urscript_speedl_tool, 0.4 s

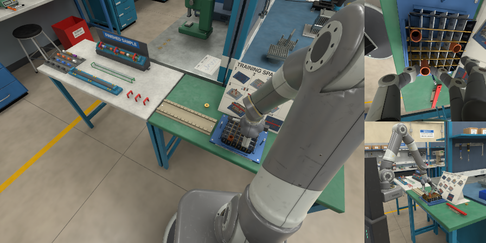R 324 719 420, 22 97 9, 45 -18 87, 18, tips 0 -22 175, 30 94 176, 0 19 177, -30 97 176. Base. Camera 815, 0 81 58, 100 0 0

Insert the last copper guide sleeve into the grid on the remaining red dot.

speedl(in_tool([-0.008, 0.007, 0.008, 0.23, 0.22, 0.00]), a=5)
rq_move(250)
set_thumb([0.000, 0.000, 0.000])
set_index([0.000, 0.000, 0.000])
set_middle([0.000, 0.000, 0.000])
set_ring([0.000, 0.000, 0.000])
set_base([0.000, 0.000, 0.000])
